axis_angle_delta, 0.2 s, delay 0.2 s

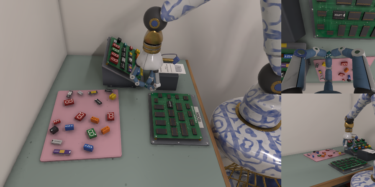R 475 -68 86, 4 2 -100, 46 89 3, 14, tips 0 -13 133, 15 9 133, -12 9 133. Base. Camera 524 604 594, -3 -78 -63, -100 0 6

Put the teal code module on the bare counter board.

position: -8.7 -1.7 -2.5; rotation: 0.04 0.00 -1.00 29.9; gripper: 0.0; thumb: 0.0 0.3 -0.2; index: 0.0 0.0 0.0; middle: 0.2 -0.3 -0.1
base: 0.0 0.0 0.0
